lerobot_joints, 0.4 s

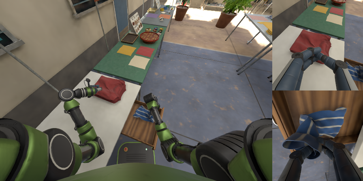R joints -18 1 97 -32 -113 -58, 463 -153 828, 15 7 -99, 35 93 12, 0, tips 0 -4 145, 12 6 147, -12 6 147. L joints 30 2 129 63 -104 68, 536 302 1095, 76 -8 -64, -10 -99 0, 0, tips 0 0 139, 12 1 144, -12 1 144. Torso joints 673. Base. Head 0 55. Camera 105 1 1668, 57 0 -82, 0 -100 0
{"right_j1.pos": -17.5, "right_j2.pos": 1.5, "right_j3.pos": 97.5, "right_j4.pos": -32.1, "right_j5.pos": -113.2, "right_j6.pos": -58.4, "right_grip.pos": 0, "right_thumb_x.pos": 0.0, "right_thumb_y.pos": -4.0, "right_thumb_z.pos": 145.2, "right_index_x.pos": 11.5, "right_index_y.pos": 5.7, "right_index_z.pos": 147.1, "right_middle_x.pos": -11.5, "right_middle_y.pos": 5.8, "right_middle_z.pos": 146.7, "left_j1.pos": 30.1, "left_j2.pos": 2.5, "left_j3.pos": 128.8, "left_j4.pos": 63.4, "left_j5.pos": -104.5, "left_j6.pos": 67.7, "left_grip.pos": 0, "left_thumb_x.pos": 0.0, "left_thumb_y.pos": 0.2, "left_thumb_z.pos": 139.1, "left_index_x.pos": 11.5, "left_index_y.pos": 0.9, "left_index_z.pos": 143.8, "left_middle_x.pos": -11.5, "left_middle_y.pos": 0.8, "left_middle_z.pos": 143.8, "t1.pos": 673.0, "forward.pos": 0.0, "left.pos": 0.0, "turn_left.pos": 0.0, "pan.pos": 0.0, "tilt.pos": 55.0}

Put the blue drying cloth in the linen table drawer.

{"right_j1.pos": -23.4, "right_j2.pos": 9.0, "right_j3.pos": 81.9, "right_j4.pos": -31.8, "right_j5.pos": -113.0, "right_j6.pos": -51.6, "right_grip.pos": 0, "right_thumb_x.pos": 0.0, "right_thumb_y.pos": 27.9, "right_thumb_z.pos": 122.4, "right_index_x.pos": 11.5, "right_index_y.pos": -21.8, "right_index_z.pos": 130.6, "right_middle_x.pos": -11.5, "right_middle_y.pos": -20.9, "right_middle_z.pos": 131.1, "left_j1.pos": 30.1, "left_j2.pos": 2.4, "left_j3.pos": 128.8, "left_j4.pos": 63.5, "left_j5.pos": -104.5, "left_j6.pos": 67.7, "left_grip.pos": 0, "left_thumb_x.pos": 0.0, "left_thumb_y.pos": 5.8, "left_thumb_z.pos": 142.4, "left_index_x.pos": 11.5, "left_index_y.pos": -2.7, "left_index_z.pos": 146.1, "left_middle_x.pos": -11.5, "left_middle_y.pos": -2.7, "left_middle_z.pos": 146.1, "t1.pos": 673.0, "forward.pos": -0.1, "left.pos": -0.1, "turn_left.pos": 0.0, "pan.pos": 0.0, "tilt.pos": 54.8}
